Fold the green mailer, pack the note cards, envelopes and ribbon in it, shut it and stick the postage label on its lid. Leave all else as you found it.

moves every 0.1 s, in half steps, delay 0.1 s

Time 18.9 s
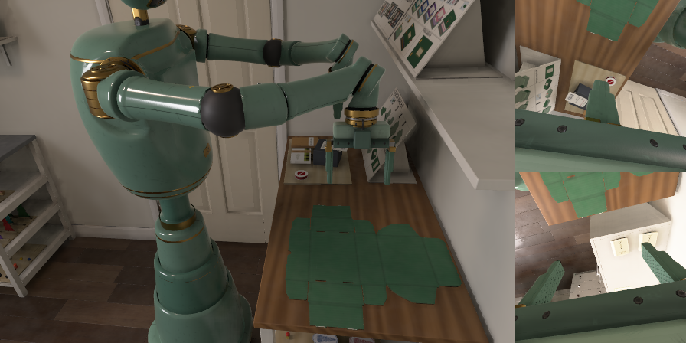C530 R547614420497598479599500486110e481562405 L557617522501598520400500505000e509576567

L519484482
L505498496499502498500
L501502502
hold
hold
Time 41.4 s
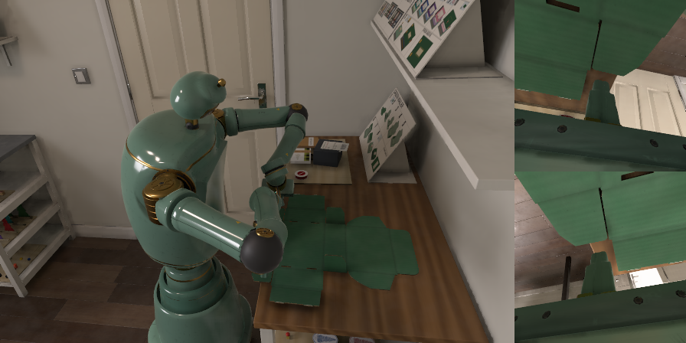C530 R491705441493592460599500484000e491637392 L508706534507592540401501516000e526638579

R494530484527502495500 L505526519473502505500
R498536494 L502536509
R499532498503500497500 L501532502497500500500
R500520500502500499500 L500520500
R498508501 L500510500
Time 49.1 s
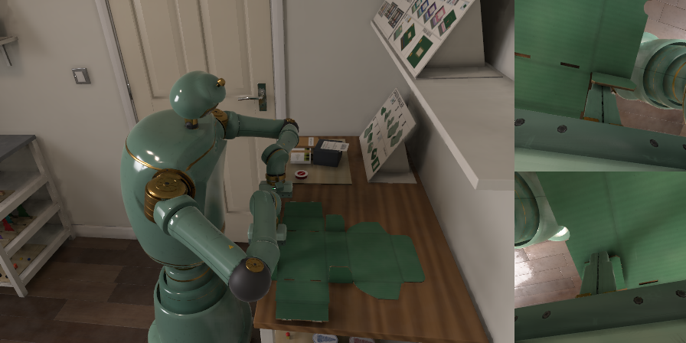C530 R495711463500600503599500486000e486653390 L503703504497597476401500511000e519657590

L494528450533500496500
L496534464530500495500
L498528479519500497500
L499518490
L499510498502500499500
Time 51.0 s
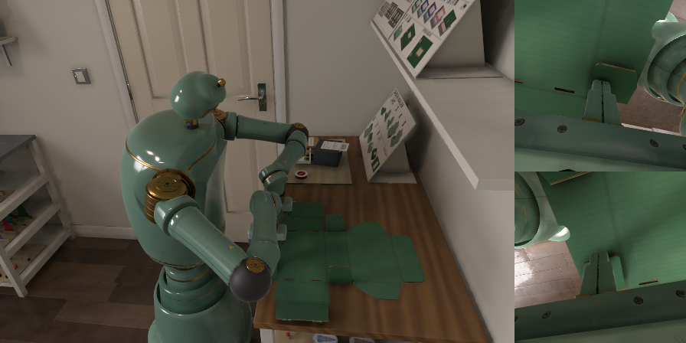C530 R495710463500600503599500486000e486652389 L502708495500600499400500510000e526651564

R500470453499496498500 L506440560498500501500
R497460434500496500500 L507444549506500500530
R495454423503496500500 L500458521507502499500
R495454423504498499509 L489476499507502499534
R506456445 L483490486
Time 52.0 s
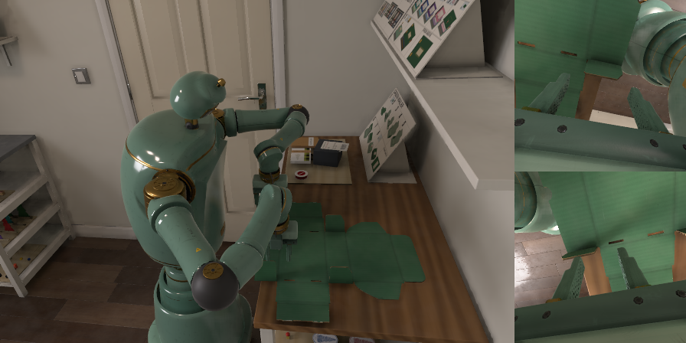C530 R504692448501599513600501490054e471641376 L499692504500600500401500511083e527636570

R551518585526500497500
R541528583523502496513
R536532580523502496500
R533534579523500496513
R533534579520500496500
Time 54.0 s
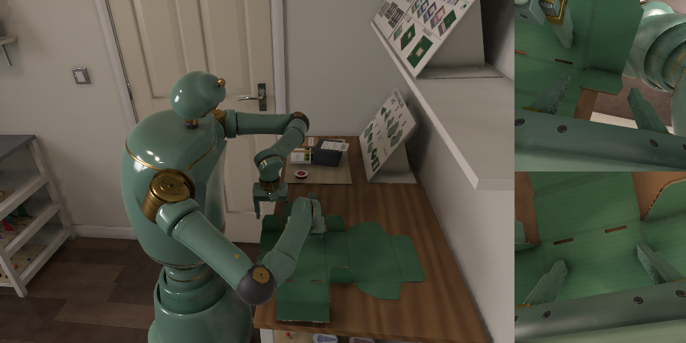C530 R526712489505586550599500490099e488667399 L499700502500600500400500510083e527642568

R498522501 L503522500
L510510499
L517500499
L521490498
L524484498
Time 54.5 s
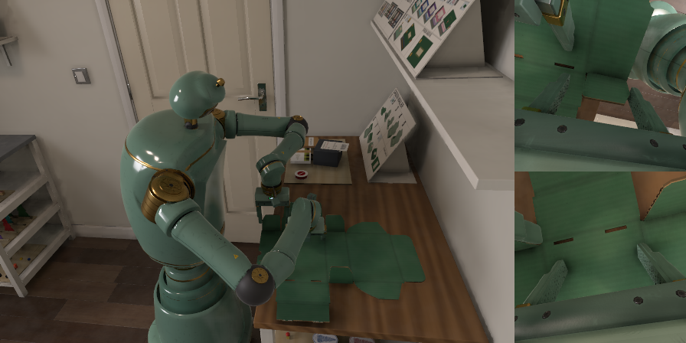C530 R526712489505586551599500490099e487667399 L501704502500600500400500510083e526646569

L533480496
L541478496
L554478496
R498522501 L561482495
L569492495e500502506
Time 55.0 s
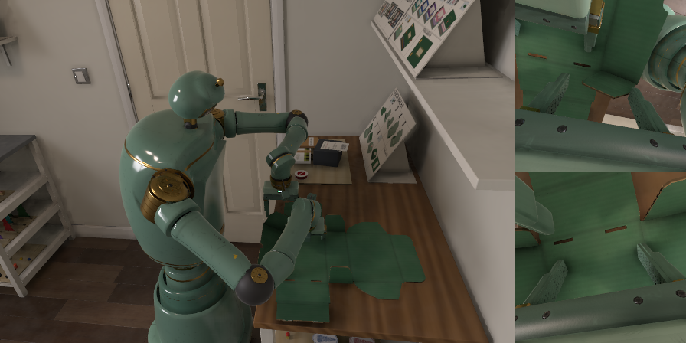C530 R526712489505586551599500490099e487667399 L509697501498600500401498510084e526642571

L570504493
L564512496
L553518497
L536518499
R499518498497500500482 L521516500
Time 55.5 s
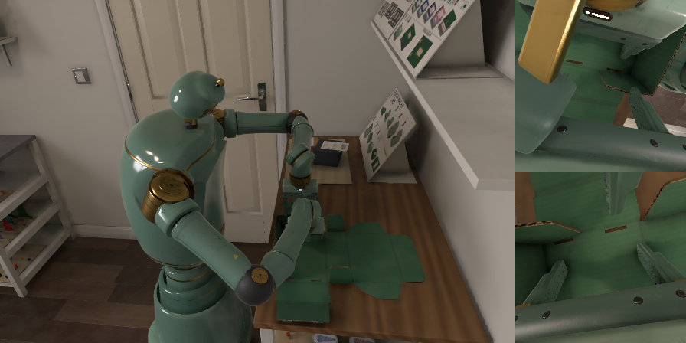C530 R526712489505586551599500490099e487667399 L524696499498600500400498510082e526642571

R497496487493500501500 L510512499
R495466475486500502468
R492426462480500501500
R487406456480500501485 L498508501
R463420466483500501500
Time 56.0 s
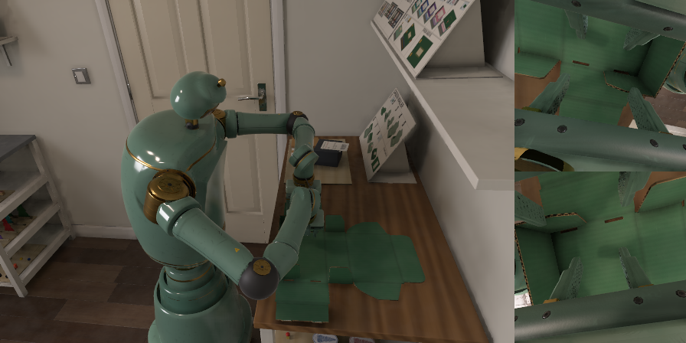C530 R525701483505591541599500490039e490659397 L526696499499600500400499510082e526643571

R438444479488500502496
R415474493494500502500
R410500502497500503497e486500483
R437530503
R473556502
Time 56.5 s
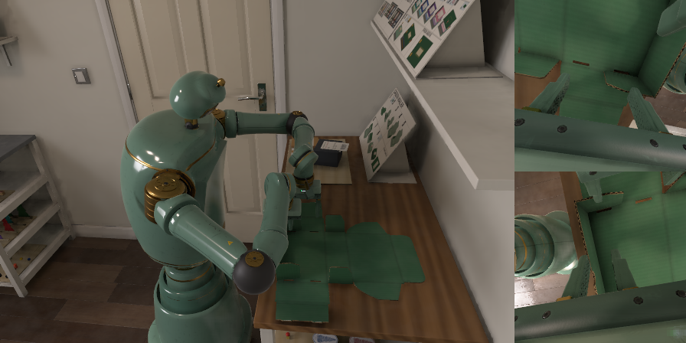C530 R506693480504594534599499489030e488648391 L526696499499600500400499510082e526643571

R490560501
R496548501500498500469
R497526500
hold
R499510498
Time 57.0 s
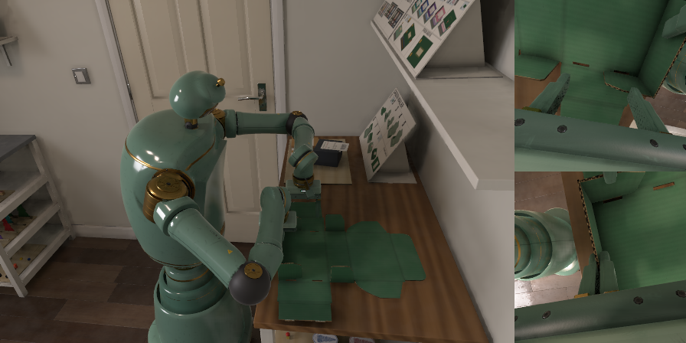C530 R504704480504594534600499490003e485656391 L526696499500600500400500510082e526643571

hold
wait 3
R499514498 L502492499
L513478500
R499516498 L546472495
L580476493500500500500
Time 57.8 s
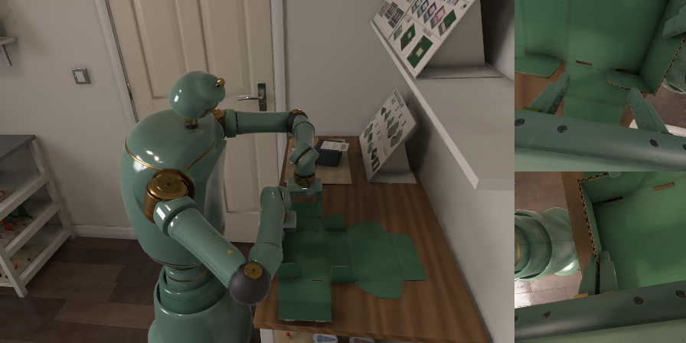C530 R504704480505594534600499491002e485657391 L528694499500600500400500510083e526641571

L599484490e502504477
L602496490
L572528492
L539554496499498498500
L517562499
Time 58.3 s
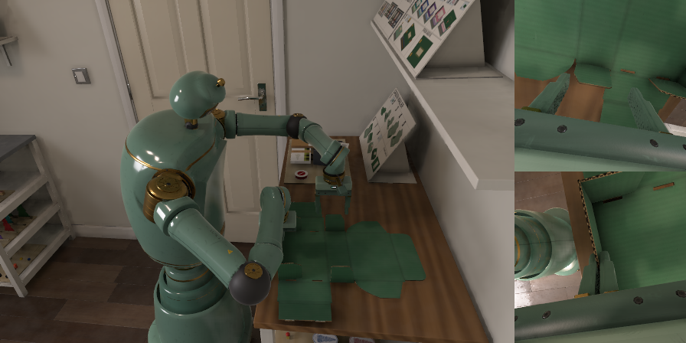C530 R504704480504594534600499491002e485657391 L550695497499600500400499510083e527643565

L506552500499498498500
L494530500
L487506500
L480492501
L476486502
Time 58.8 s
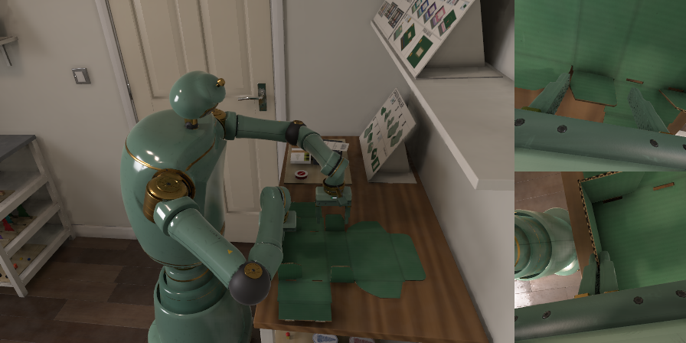C530 R504704480504594534600499491002e485657391 L550703498500600500400500508083e526650565

L470482502
L464478501501500502497
L454480502
L444484502501500504496
L440492503
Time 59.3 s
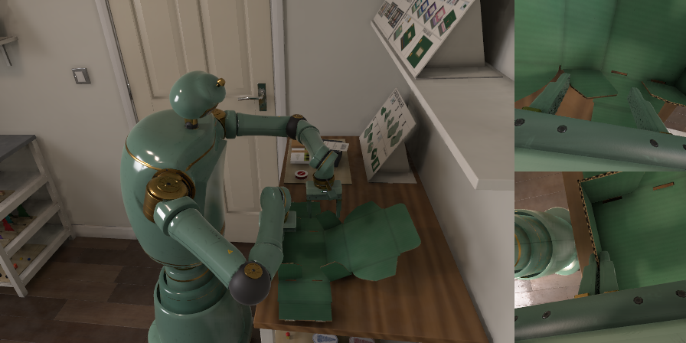C530 R504704480504594534600499491002e485656391 L542697499503600500400503508079e526645569

L437500503501500507497
L441508505
L451514504
L466518503e497516503
L476518502
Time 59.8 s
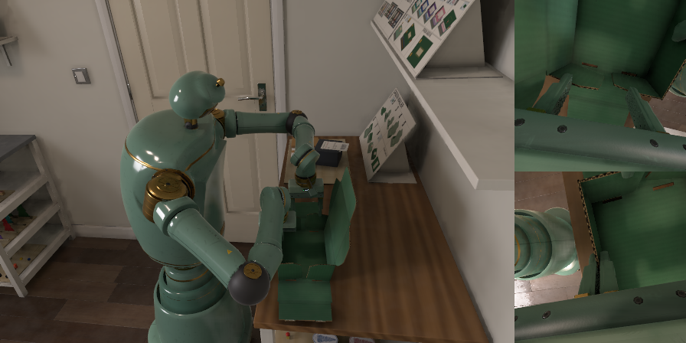C530 R504704480504594534600499491002e485657391 L528696499502600500400502508076e526642571

L486516502
L490518501
L490518501
hold
hold
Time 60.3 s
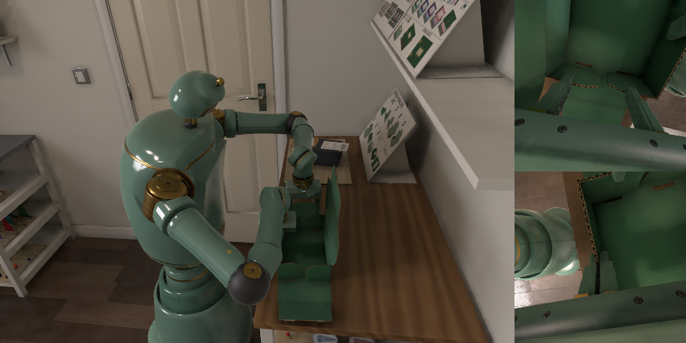C530 R504704480504594534600499491002e485656391 L526696500502600500400502508075e526643572

R502500499500500500500
hold
hold
hold
R500500500500500500500
hold
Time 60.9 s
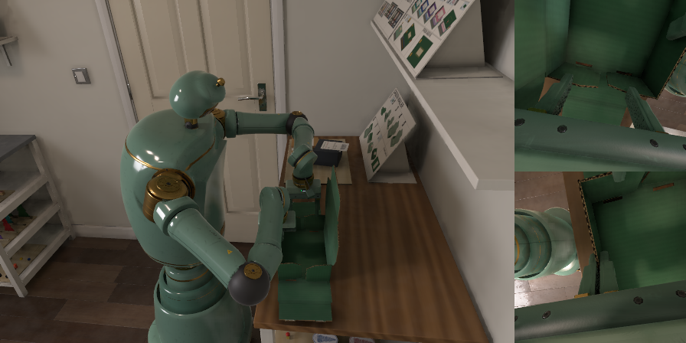C530 R504704480505594535600498492002e485657391 L526696500501600500400501508075e526643572

hold
hold
R500500500500500503523 L497518500
L502518499
L503518500
R502498499 L503518500
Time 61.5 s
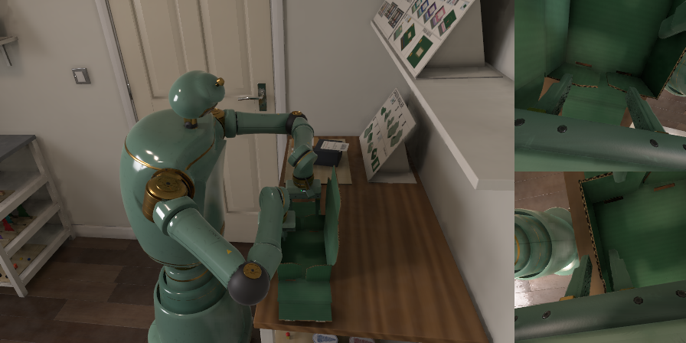C530 R504703480504594535600498492025e485657391 L526696499501600500400501508076e526643571

R503492495500504503500
R504482489
R502458480497504503500
R503438469495508504496
R505446446492522506500
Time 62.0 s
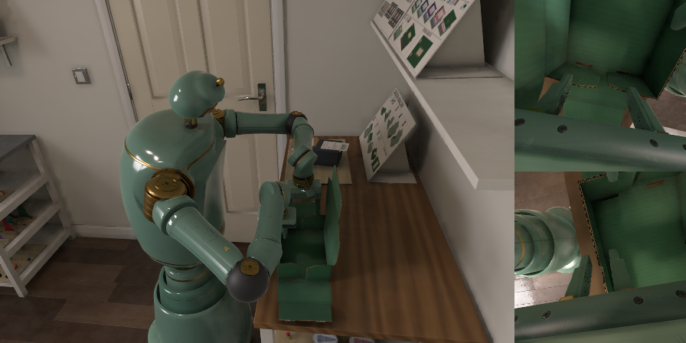C530 R504696477504594533599500488025e485652389 L526696499502600500400502508076e526643571

R508464423486536509496
R511478407481546511500
R513486400476552512495
R512490396475556513500
R512494393478556514497
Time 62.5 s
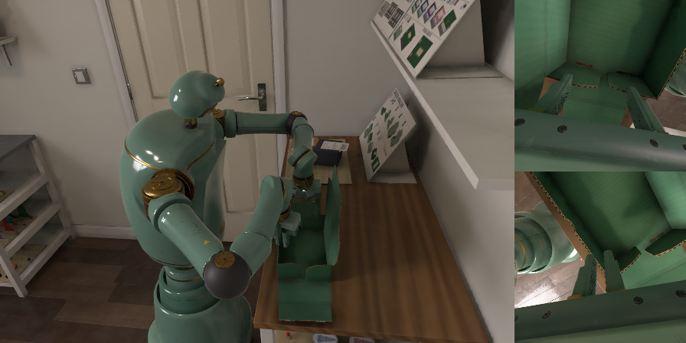C530 R506688454506599516587503451013e476638379 L527696499502600500400502508076e526643571

R515500393479556512500
R516508395483558511500
R520520394490560506500
R525530393494562502490
R525536396497560503500
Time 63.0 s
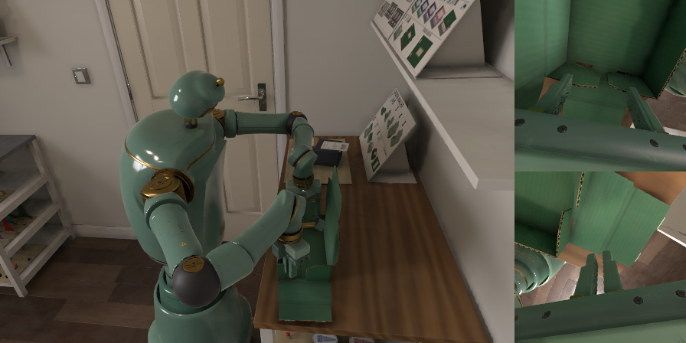C530 R510690425501600501548501412000e463633372 L527696499502600500400502508076e526643571

R526540400498558501500
R520546418500552500500
R514552439499542498500
R509560464497532500500
R504562483498522501500
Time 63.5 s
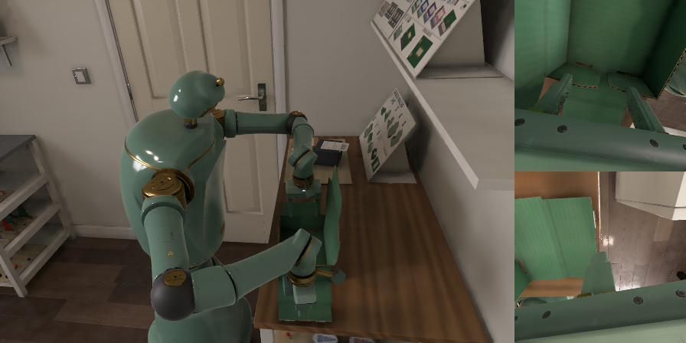C530 R515703403500600500503500400000e453637368 L527696499502600500400502508076e526643571

R500550494500514500500
R502534499499508498500
R502516509499504498500
R503500519
R503484519503500500500
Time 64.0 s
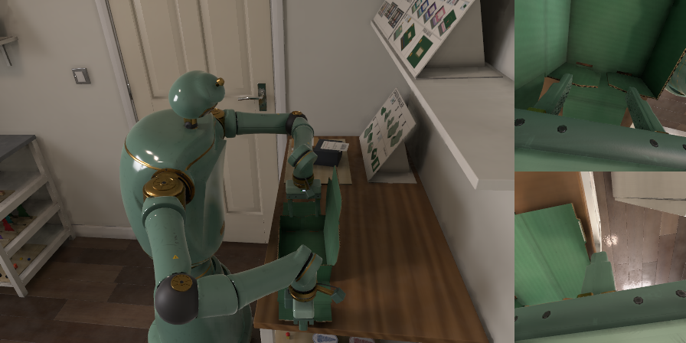C530 R515712403500600500492500400000e454641369 L527696499502600500400502508076e526643571

R502472521510500499500
R505468527521500498500
R505470530533500499500
R506476535543498498500
R505482537549500496514
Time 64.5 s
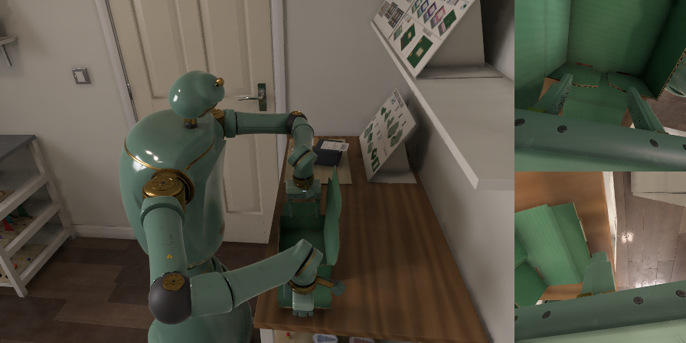C530 R516704408501598518492518402000e451639368 L527696499502600500400502508076e526643571

R505484537546500495508
R505482537541500496523
R504482536537500498500
R504486533534500497533
R506486535527500498500
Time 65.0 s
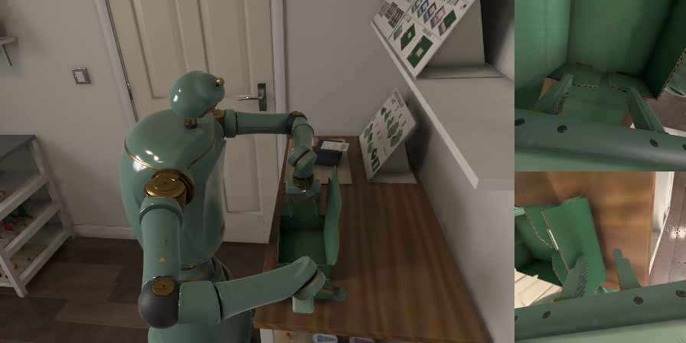C530 R517699418504584554493554416049e447640367 L527696499502600500400502508076e526643571

R505488540517500499500
R505490543510500499500
R505490543
R505492543
R505496543500500500503
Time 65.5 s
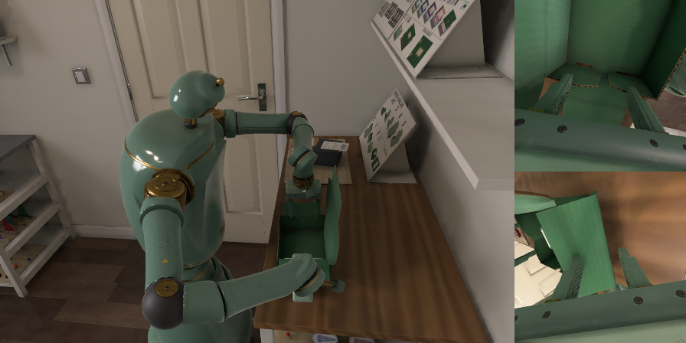C530 R517696429505577564494564424050e448642367 L527696499502600500400502508076e526643571

R505500543
R505504543e524498506
R505506540497498500500
R505506537496498501496
R504508536493500501500
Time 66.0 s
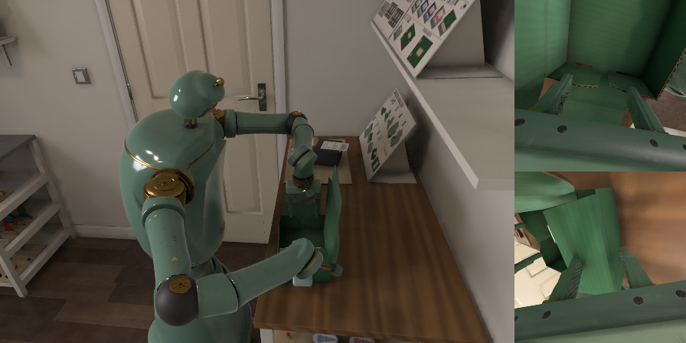C530 R518696440505577563494563423053e454642369 L527696499502600500400502508076e526643571

R503508531489500499500
R504508520479500497500
R505510509471500493496
R505510503467502491500
R506510500465502493497
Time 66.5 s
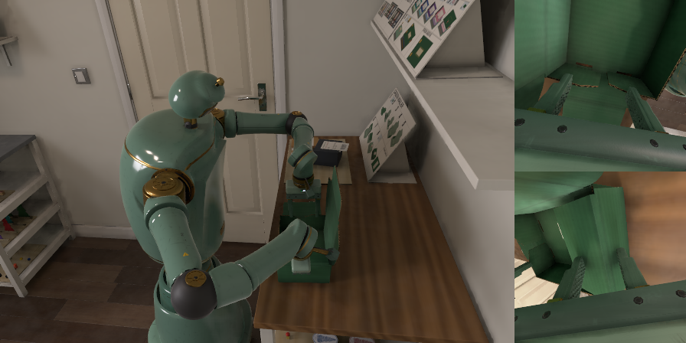C530 R519698446509587548496548413046e461641371 L527696499502600500400502508076e526643571

R507512499465504490500
R507514499466504487500
R507516499466504487500 L501514502
R509518498467504486494 L501512502
R510518497470506483500 L501508502
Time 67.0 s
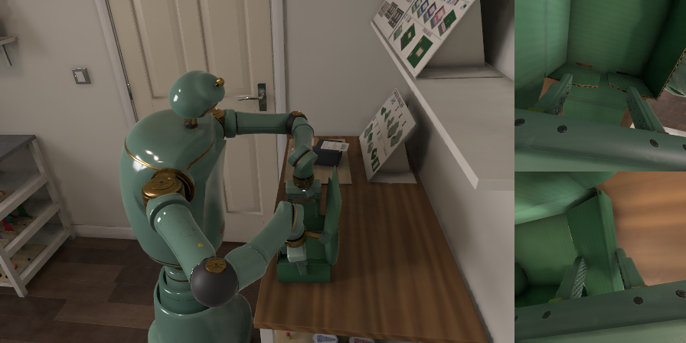C530 R520701446520596517496518402038e470638375 L527696499501600500400501508076e526643571

R512522495474508478490 L501506502
R512526493480506473500
R511526491487502472490
R510524487491502474489e492522494
R508526488498502479490e488522495
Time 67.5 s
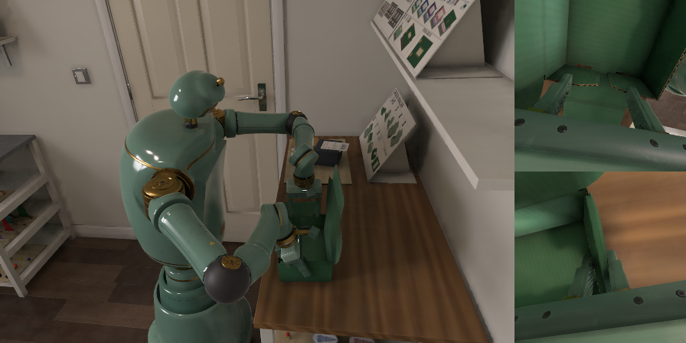C530 R523706444543590497492500400018e476641379 L527696499501600500400501508076e526643571

R507522489499500490482
hold
hold
R503516495500502500500
hold
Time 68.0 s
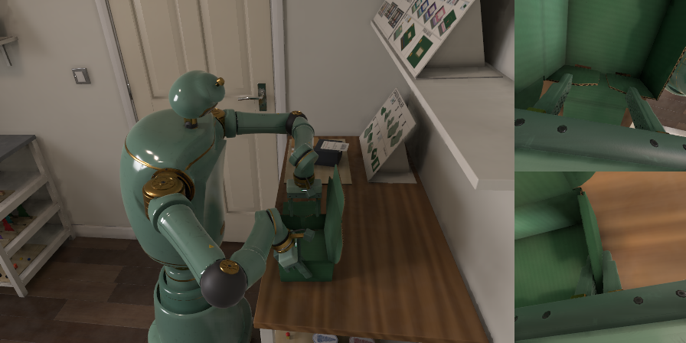C530 R524707443550587497493500400008e474643378 L527696500501600500400501508076e526643571

hold
R503520495
R503522495
hold
hold
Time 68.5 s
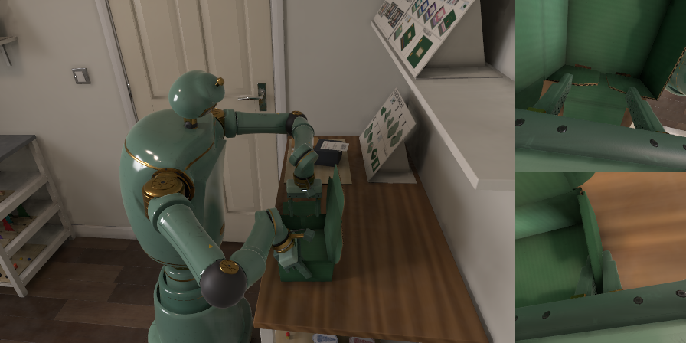C530 R524707443550587497493500400008e474643378 L527696500501600500400501508076e526643571

R503532495500502500508 L499498498
R503542495 L498488501
R503546495500502500508 L499476508500490500500
R497536497 L497470521500478500500
R497538497 L490478537500462500500
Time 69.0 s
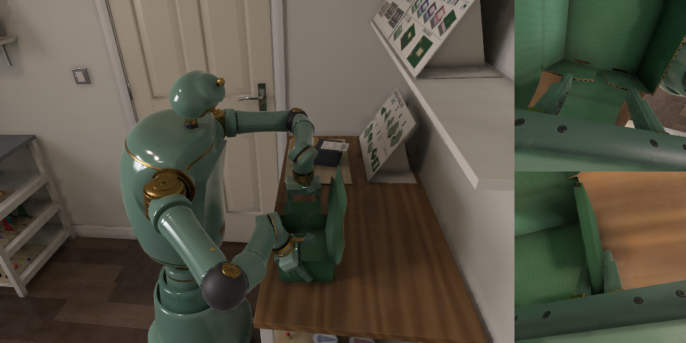C530 R524710443550586496493500400009e474645378 L526692501500600500400500503076e526640572

R500540497 L489488549500448500500
R500538497 L488494554501442502500
L490498556501440502500e486482558
L496502558501438502500e482488559
L502508556501438502500
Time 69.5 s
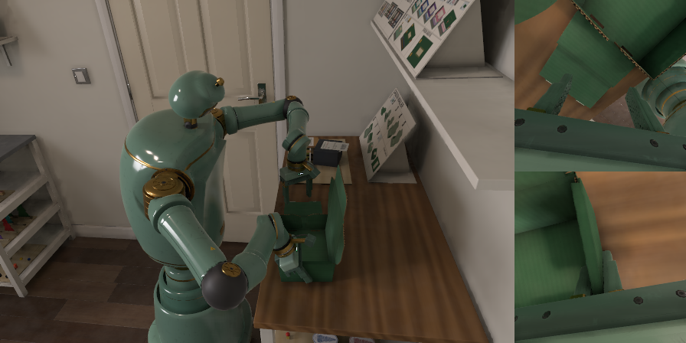C530 R524711443548588496493500400009e474645379 L522690516501600500412500453076e524633586

L508512553500438500500
L514516554500438500500
L515516552501438502500
L515516552501440502500
L514516551500442500500
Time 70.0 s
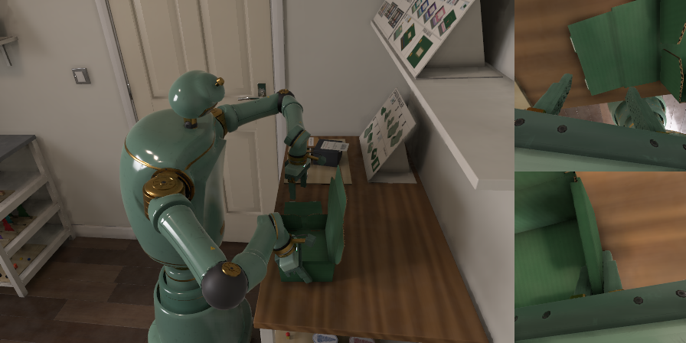C530 R524711443548588496492500400009e474645379 L525693531500600500454500411076e517631601

L514516548500444500500
L512512537500456500500
L508508522500472500500
L503504510
L504502502501498502500
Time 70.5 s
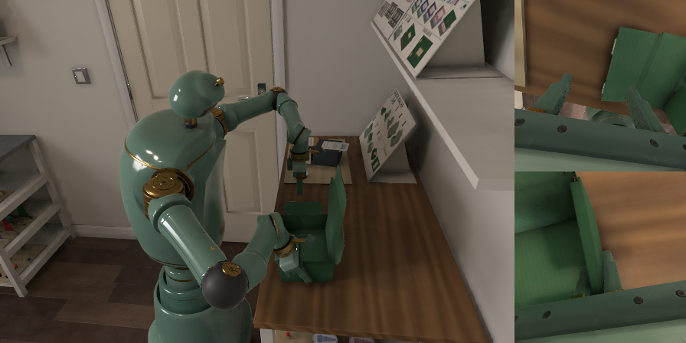C530 R524712443548588496492500400009e474645379 L527696541500600499493499400076e511631610

hold
hold
hold
hold
hold
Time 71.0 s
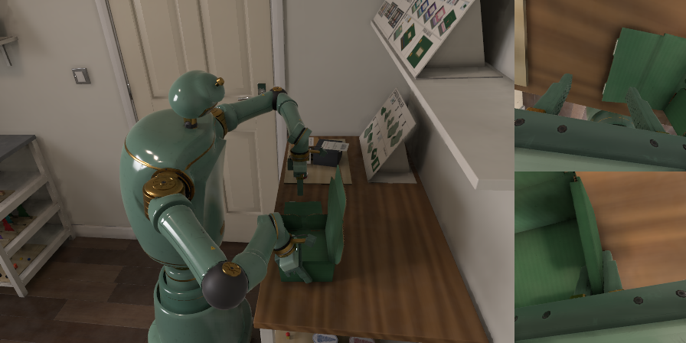C530 R524712443547588496492500400009e474645379 L527697541500600500492500400076e511631611

L505502496
hold
hold
hold
hold
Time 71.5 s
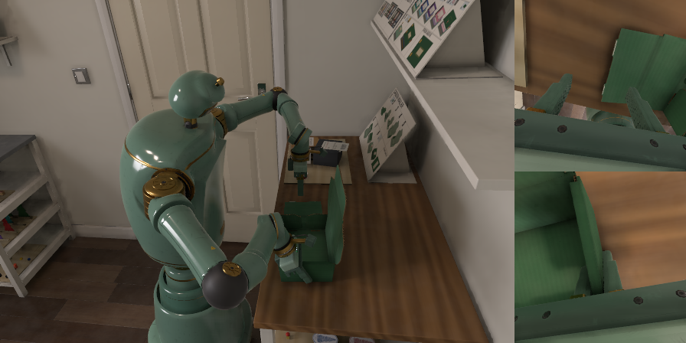C530 R524712443547588496492500400009e474645379 L527697541500600500492500400076e511631610

hold
hold
hold
hold
hold
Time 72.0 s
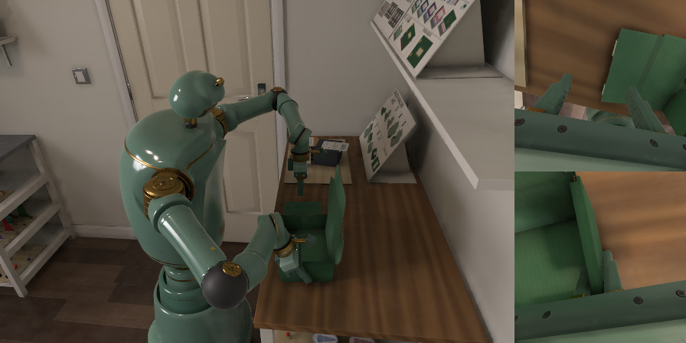C530 R524712443547588496492500400009e474645379 L527697541500600500492500400076e511631610

hold
hold
hold
hold
hold
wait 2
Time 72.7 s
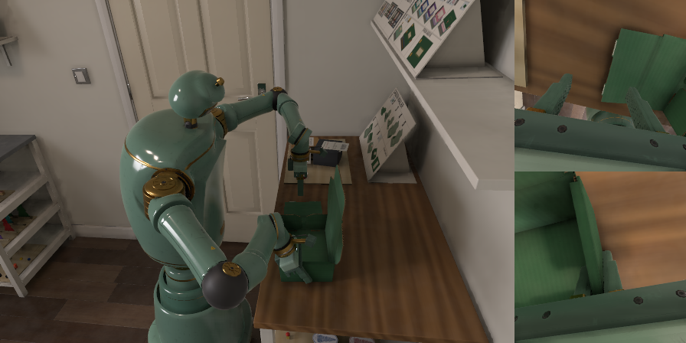C530 R524712443547588496492500400009e474645379 L527697541500600500492500400076e511631610

hold
hold
hold
hold
hold
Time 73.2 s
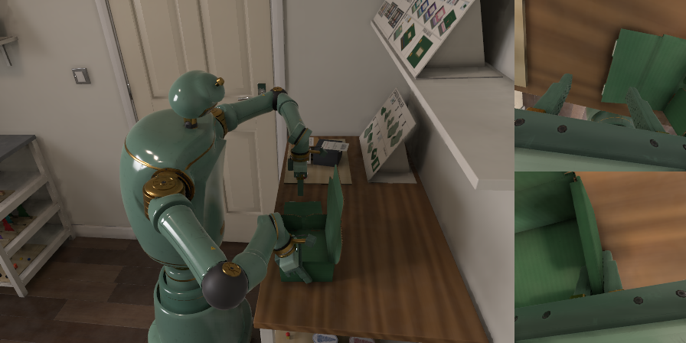C530 R524712443547588496493500400009e474645379 L527697541500600500492500400076e511631610

hold
R503520497499500493490 L502500499500500500460
R503510497 L502502499500500500460
R503508497 L502508499500500500460
L503518500500498500460
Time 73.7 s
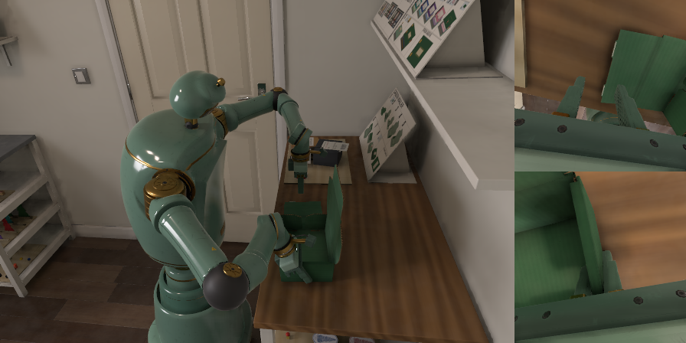C530 R524712443548588496493500400009e474645379 L528697541500600500492500400034e511631610

L506534500500498500466
L507546502
L507550502
L506548500
L503538500
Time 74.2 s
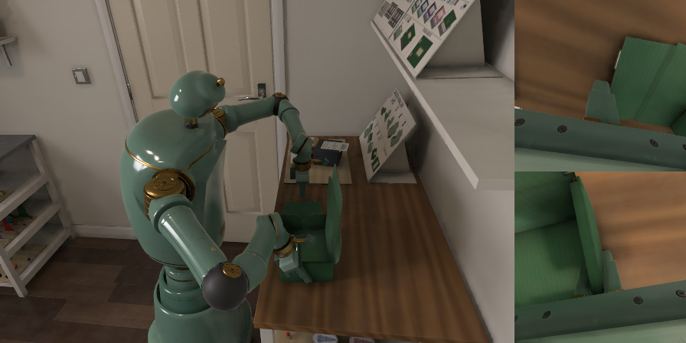C530 R524712443548588496493500400009e474645379 L529708542500600500493500400000e511637610

L503524500
L501510492
L500498482
L500484479497500500500
L499470480493500501500
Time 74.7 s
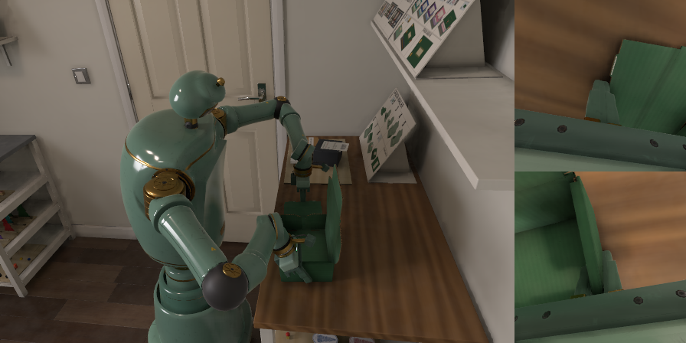C530 R524712443548588496492500400009e474645379 L530711540500600500493500400000e513640608

R503508497500500494500 L497466474480500501500
L495470470466500503500
L494478465457500505500
L495482463453500506514
L496484461453500503508
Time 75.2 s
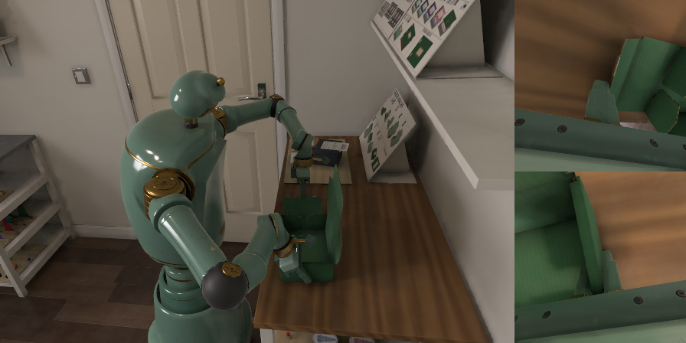C530 R524712443548588496492500400009e474645378 L529703533498596474494474404000e508640614

L496482461457500502527
L496482464461500504500
L497484466466500503527
L498486463473500502500
L496488461480500501500
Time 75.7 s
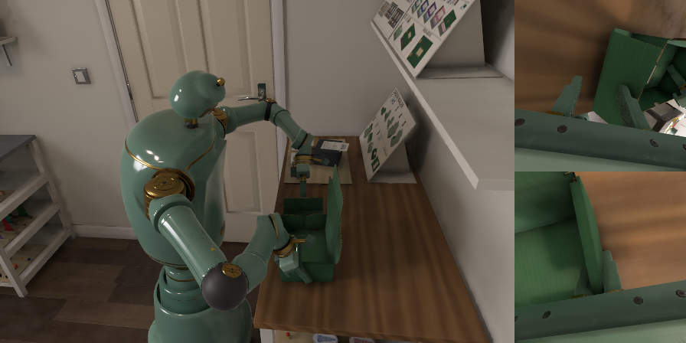C530 R524712443548588496492500400009e474645378 L529698523497581441495441419050e501646620

L496488459
L496490459496500501500
L497492456
L497496456500500500503
L498500457502500499503
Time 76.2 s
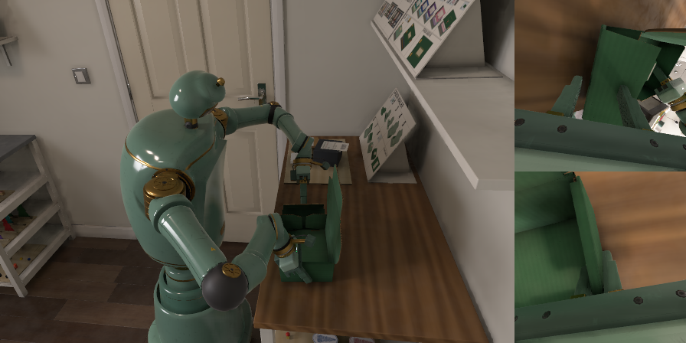C530 R524712443548588496492500400009e474645378 L528696512496576436495435424051e505648616

L498502457
L496506459503500500500
L496508461506500500496
L497508466507500499500
L498506470510500497500
